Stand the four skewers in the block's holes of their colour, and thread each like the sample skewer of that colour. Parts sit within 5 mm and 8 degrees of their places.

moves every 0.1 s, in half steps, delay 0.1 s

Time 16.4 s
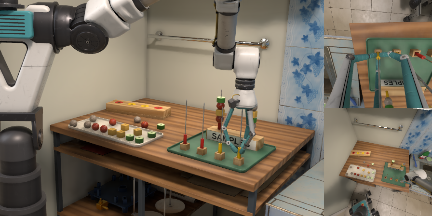C515 R563612544500600500460500592008t500491698i509505699m491505699e528471491

Re510556446
Re509558447
Re507560451
Re507562453
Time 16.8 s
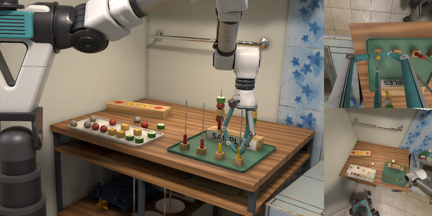C515 R563612544500600500460500592008t500491698i509505699m491505699e529480481

Re506566455
Re505568457
Re504570460
Re502570464
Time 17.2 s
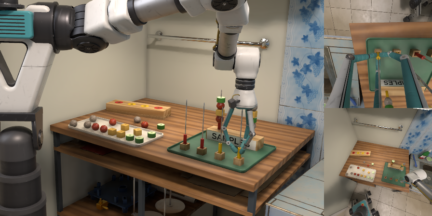C515 R563612544500600500460500592008t500491698i509505699m491505699e529487474

Re500570468
Re500574470
Re499580471
Re497580475
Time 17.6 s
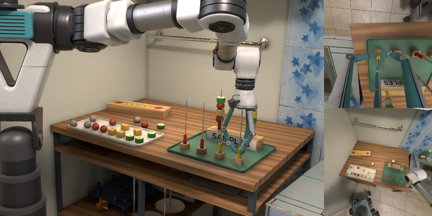C515 R563612544500600500460500592008t500491698i509505699m491505699e528502466

R498494499e496576479
R497480501e495552485
R497458501e496524490
R497428503e496498494
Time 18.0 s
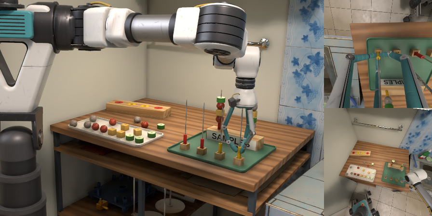C515 R563609544500600500460500592008t500491698i509505699m491505699e527512462

R495404507e497486497
R494384519e502484505
R491374533e510484517
R482378553e523486538
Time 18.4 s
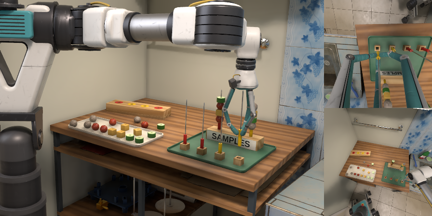C515 R563591547500600500460500592008t500491698i509505699m491505699e526509461

R474388574500498500500e534488558
R463408595500496500500e544494577
R455426609m510496496e547498589
R444448618499496502500e548502603
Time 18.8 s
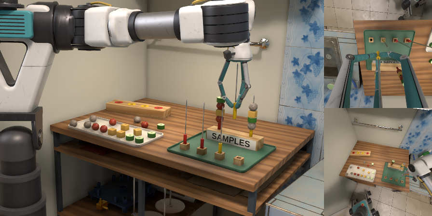C515 R558575561501600500459500591008t500491698i509505699m491505699e533508472

R438462622499496502500e545504610
R432476621500494500500e540508612
R428486620500494500500e535512614
R425494618500494500500
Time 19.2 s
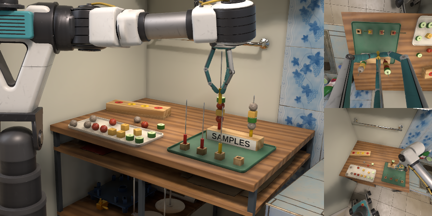C515 R547570582500600500456501590008t500491698i510505699m492506699e540509491

R423500617500494500500i490496496m509495497
R419504616502494501500
R418508613502494501500
R417510611502494501500
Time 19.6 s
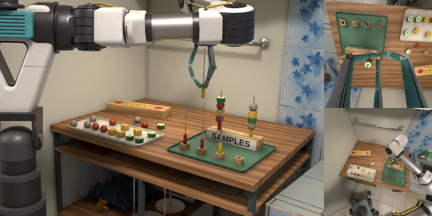C515 R536570600500600499454501589008t500491698i509505699m491506699e543511507

R415512610502494501500
R413514609503494499500
R411514608503494499500
R412514606500494500500
